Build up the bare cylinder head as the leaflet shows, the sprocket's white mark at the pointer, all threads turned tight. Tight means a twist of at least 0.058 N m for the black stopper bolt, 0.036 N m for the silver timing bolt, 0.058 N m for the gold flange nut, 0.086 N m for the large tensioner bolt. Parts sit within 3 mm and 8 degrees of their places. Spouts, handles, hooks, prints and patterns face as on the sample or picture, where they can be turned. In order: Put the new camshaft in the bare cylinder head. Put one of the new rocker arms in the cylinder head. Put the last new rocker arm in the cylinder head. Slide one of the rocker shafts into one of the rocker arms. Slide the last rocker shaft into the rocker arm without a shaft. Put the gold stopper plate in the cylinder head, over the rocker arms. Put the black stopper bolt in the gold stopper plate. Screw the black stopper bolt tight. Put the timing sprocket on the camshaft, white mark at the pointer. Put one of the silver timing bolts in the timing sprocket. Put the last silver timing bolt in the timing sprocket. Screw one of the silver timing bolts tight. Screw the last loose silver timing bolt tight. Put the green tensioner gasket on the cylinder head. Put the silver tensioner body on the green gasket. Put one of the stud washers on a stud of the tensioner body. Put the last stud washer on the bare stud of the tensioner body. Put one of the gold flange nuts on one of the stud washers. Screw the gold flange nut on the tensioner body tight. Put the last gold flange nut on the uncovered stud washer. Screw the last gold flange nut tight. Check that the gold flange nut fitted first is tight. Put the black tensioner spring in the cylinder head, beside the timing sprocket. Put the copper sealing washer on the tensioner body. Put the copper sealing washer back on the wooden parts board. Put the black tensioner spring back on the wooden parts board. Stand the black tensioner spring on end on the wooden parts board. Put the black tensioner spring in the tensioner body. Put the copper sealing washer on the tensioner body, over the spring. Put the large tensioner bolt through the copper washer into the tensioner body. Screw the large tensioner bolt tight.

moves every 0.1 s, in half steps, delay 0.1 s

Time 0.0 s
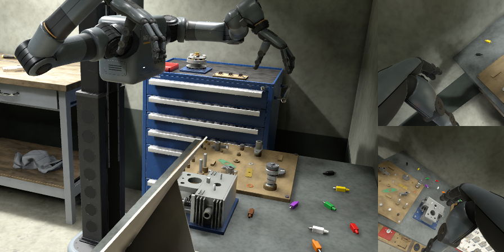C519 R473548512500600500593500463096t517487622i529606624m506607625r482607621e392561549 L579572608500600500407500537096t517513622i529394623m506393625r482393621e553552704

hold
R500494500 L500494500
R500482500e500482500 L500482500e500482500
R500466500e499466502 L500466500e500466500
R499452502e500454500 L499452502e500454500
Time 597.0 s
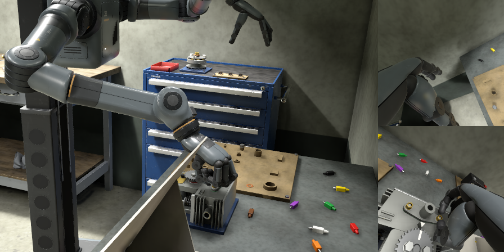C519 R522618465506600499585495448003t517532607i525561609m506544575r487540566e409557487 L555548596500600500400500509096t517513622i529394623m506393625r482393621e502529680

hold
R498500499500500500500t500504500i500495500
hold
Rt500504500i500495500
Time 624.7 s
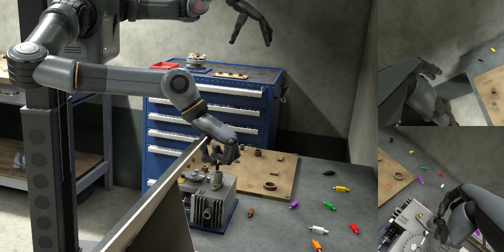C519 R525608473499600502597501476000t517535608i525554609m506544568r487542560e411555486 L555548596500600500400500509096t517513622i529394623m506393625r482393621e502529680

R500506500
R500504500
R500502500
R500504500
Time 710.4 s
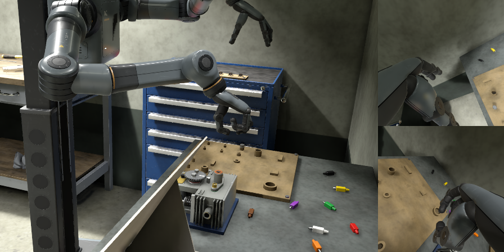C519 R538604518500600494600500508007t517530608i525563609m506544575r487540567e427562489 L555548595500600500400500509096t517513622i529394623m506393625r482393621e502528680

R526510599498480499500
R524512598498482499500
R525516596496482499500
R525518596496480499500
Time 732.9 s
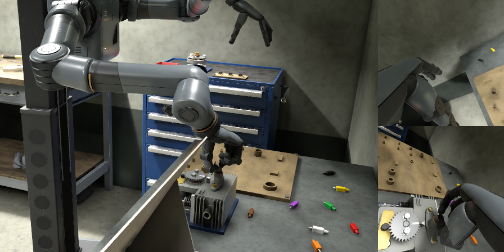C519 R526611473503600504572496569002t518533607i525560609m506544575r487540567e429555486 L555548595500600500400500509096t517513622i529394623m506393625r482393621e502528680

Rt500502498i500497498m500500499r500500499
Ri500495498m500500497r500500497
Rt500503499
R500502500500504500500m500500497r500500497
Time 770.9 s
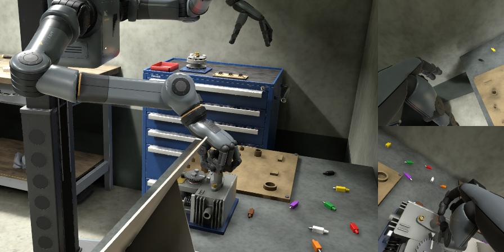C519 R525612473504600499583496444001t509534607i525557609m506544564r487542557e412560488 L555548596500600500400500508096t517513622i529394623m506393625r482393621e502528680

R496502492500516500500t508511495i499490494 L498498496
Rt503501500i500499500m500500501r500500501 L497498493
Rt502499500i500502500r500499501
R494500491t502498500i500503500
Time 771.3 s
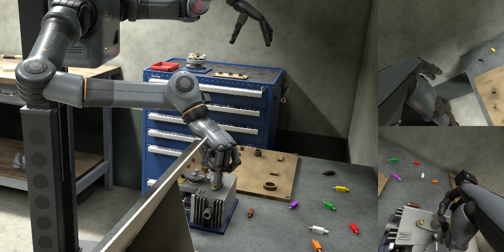C519 R525612473504600498575496434001t508533607i525557609m506545564r486543557e413565490 L555548596500600500400500508096t517513622i529394623m506393625r482393621e502528680

R498500496t500497500i500503500 L498500499
R502496501500496500500t500496500i500503500 L499500502
R504496505500474500500t502497501i500503500m500499503r500499503 L501500506
R504498505500434500500t505499501m500499506r500499505
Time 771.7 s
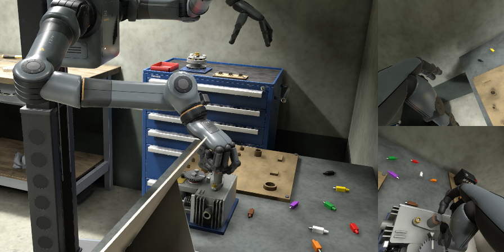C519 R525612472504600498577496436006t509530607i525561609m506545564r487542557e413564490 L555548595500600500400500509096t517513622i529394623m506393625r482393621e503528680

R503500502500408500500t506500501m500499507r500499505
R503498500500408500500t505500500m500500506r500499506
R502498497500416500500m500500504
R502498497500420500500m500500503r500500503e530476492
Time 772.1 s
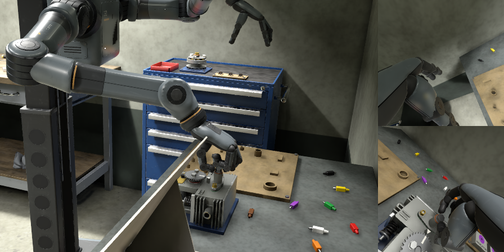C519 R525612472503600500600497492007t516529608i525562609m506544572r487540565e411553485 L555548595500600500400500509096t517513622i529394623m506393625r482393621e502528680

R503496500501420498500t501501500
R502498504503424500500
R502496504501448498500
R500500503500478500500
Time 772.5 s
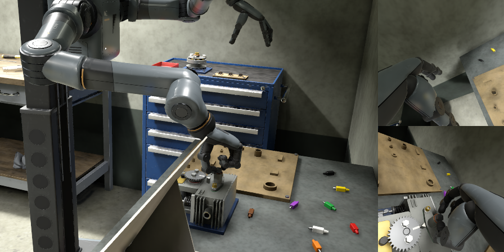C519 R526612473503600503589496546006t517530608i525562609m506543575r487540566e420552485 L555548596500600500400500509096t517513622i529394623m506393625r482393621e502529680

hold
R497498500
R498498499500502500500
R498498499500522500500
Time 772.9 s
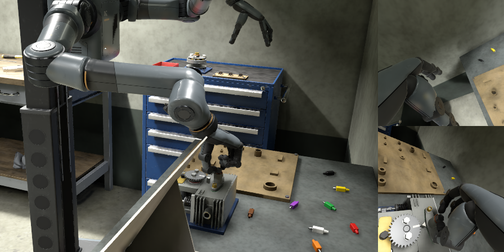C519 R526612473503600503586496550006t517530608i525562609m506543575r487540566e422553485 L555548596500600500400500509096t517513622i529394623m506393625r482393621e502529680

R500500497500544500500
R497500500500554500500
R496500502501554498500
R498500503501536498500
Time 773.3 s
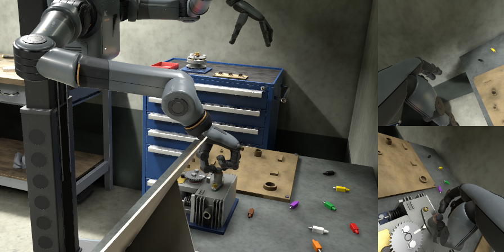C519 R525612472503600502598497521006t517530608i525562609m506543575r487540566e416549484 L555548595500600500400500509096t517513622i529394623m506393625r482393621e502529680

hold
hold
Rt500501500i500497500
Rt500504500i499495500
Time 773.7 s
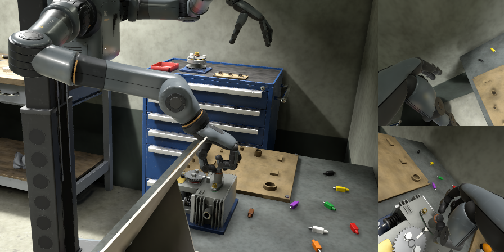C519 R526612473504600502599496510006t517530608i525562609m506543575r487540566e413547484 L555548595500600500400500509096t517513622i529394623m506393625r482393621e502529680

R500500500i499495500
Rt500504500
Rt501502498i500496497
Rt502511494i499489492m500500498r500500498
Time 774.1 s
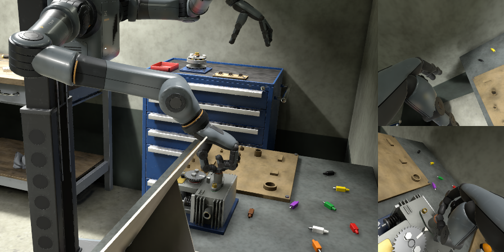C519 R526612473504600502599496510002t517533608i525559610m506543575r487540566e414548484 L555548596500600500400500509096t517513622i529394623m506393625r482393621e502529680

Rt503518489i498482487m500500497r500500497
Rt504520489i499481487m500500497r500500497
Rt504521489i499480487m500500497r500500497
Rt504521488m500500497r500500497
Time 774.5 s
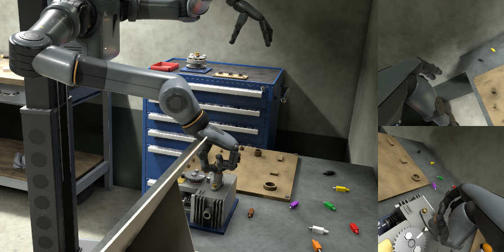C519 R526612473504600502599496510001t517534607i525558609m506543572r487540563e414548484 L555548596500600500400500509096t517513622i529394623m506393625r482393621e502529680

R500502500500502500500m500500497r500500497
Ri498480486m500500497r500500497
R497502500500506500500
R497502500500530500500m500500497r500501498e485524507
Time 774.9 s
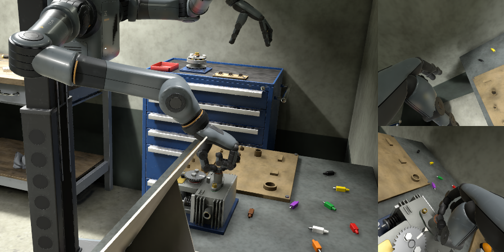C519 R526612473504600502600496509001t517533607i525558609m506544568r487540559e414548484 L555548596500600500400500509096t517513622i529394623m506393625r482393621e502529680

R497504500500560503500e478546514
R497504500502582501500
R497504498500594500500i498479485m500501498r500501499
R498502496498586499500
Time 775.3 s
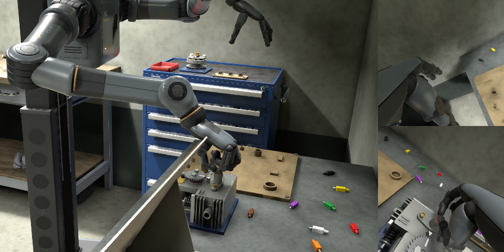C519 R525612473504600500593497464000t511534607i525558609m506544565r487541558e411555486 L555548596500600500400500509096t517513622i529394623m506393625r482393621e502529680

R496502495498552499500
R496502492t509513494i499488492 L498500496
R494502491500506500500t504502500i500498499m500500501 L496498495
Rt502499500i500502500
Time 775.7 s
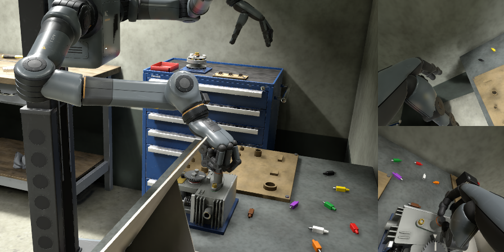C519 R526612473504600498578496437000t507535607i525556609m506545564r487542557e413564489 L555549596500600500400500508096t517513622i529394623m506393625r482393621e502529680

Rt502498500i500503500
R497500498503498500500t500497500i500503500
R500496503501496498500t500496500i500503500
R504496505500478500500t500496500i500504500 L499500504
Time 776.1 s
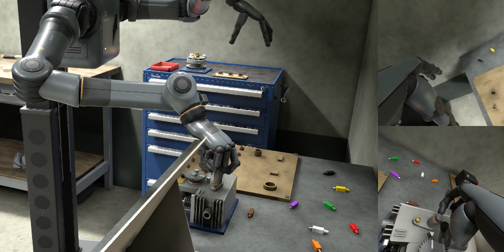C519 R524612472504600499577496436003t509533607i525560609m506545565r487542557e412564489 L555548595500600500400500509096t517513622i529394623m506393625r482393621e503529680

R502498504499440502500t503497501m500499504r500499504
R503500502500412500500t505499501m500500506r500499505 L500500503
R503498500501410498500t506500501m500500506r500499505
R502498497501420498500m500500506r500499505
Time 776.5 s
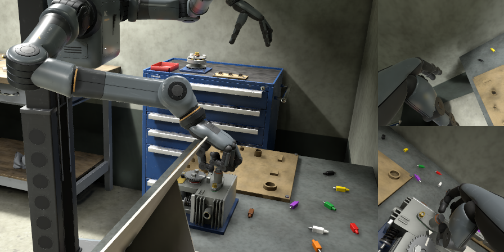C519 R525612473504600500597497478008t513529608i525563609m506544569r487541561e410556486 L555548596500600500400500509096t517513622i529394623m506393625r482393621e502529680

R504496498500422500500t503500500r500499504e532480493
R503496500500422500500r500500503
R502496501501422498500i500499500m500500501
R500496503501444498500m500500501
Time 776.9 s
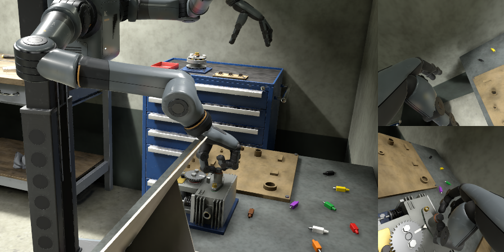C519 R526612473503600503594497534007t517530608i525563609m506544574r487540566e417550484 L555548596500600500400500509096t517513622i529394623m506393625r482393621e502529680

hold
R499500502
hold
hold
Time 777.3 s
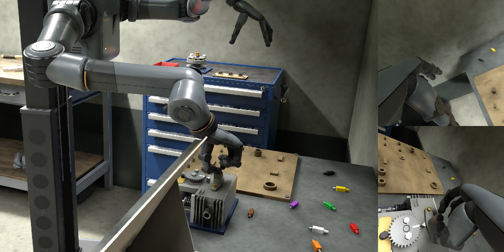C519 R526612473503600504586496550007t517530608i525562609m506544575r487540566e422553485 L555548596500600500400500509096t517513622i529394623m506393625r482393621e502529680

hold
R500502497500528500500 L501500498
R500502497498556499500
R497500500498566499500
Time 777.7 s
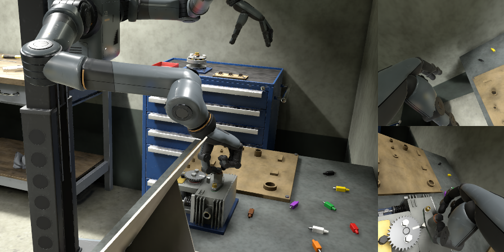C519 R526612472503600503593496538007t517530608i525562609m506544575r487540566e420552485 L556549595500600500400500509096t517513622i529394623m506393625r482393621e502529680

R496500502500562500500
R500500503501538498500
hold
hold
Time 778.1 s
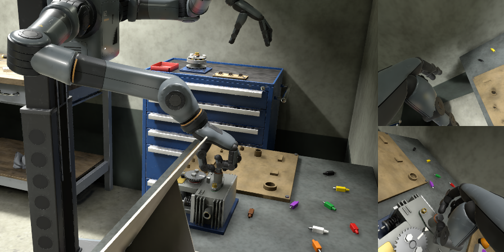C519 R525612473504600501600496503007t517530608i525562609m506544575r487540566e413547483 L555548596500600500400500509096t517513622i529394623m506393625r482393621e502529680

Rt501502500i500497500
R497500500t500505500i499494500
hold
Rt500499500
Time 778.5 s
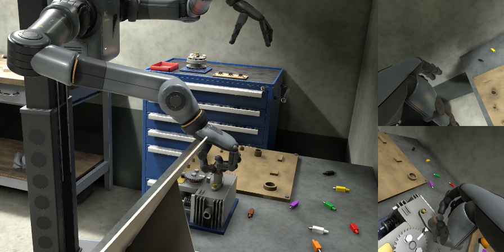C519 R526612472504600501600496503003t517532608i525559610m506544575r487540566e413547483 L555548595500600500400500509096t517513622i529394623m506393625r482393621e502529680

Rt501506496i499492495m500500499r500500499
Rt503515491i499485489m500500497r500500497
Rt504522487i499481485
Rt504522488m500500497r500500497
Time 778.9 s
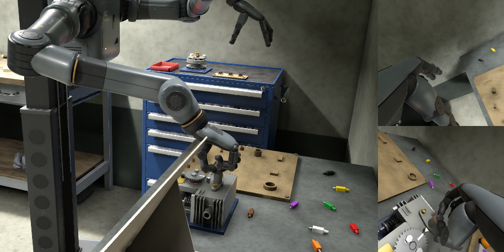C519 R526612472504600501600496503002t517532607i525558609m506544573r487540564e413547483 L555548596500600500400500509096t517513622i529394623m506393625r482393621e502529680

R500500500500502500500t504523487i498479485m500500497r500500497
Rt504521489i499480487m500500497r500500497
R500502500500508500500t503517492i499484490m500500497r500500497
R499502502500534500500t503513494i499488493m500500497r500500497e486536510
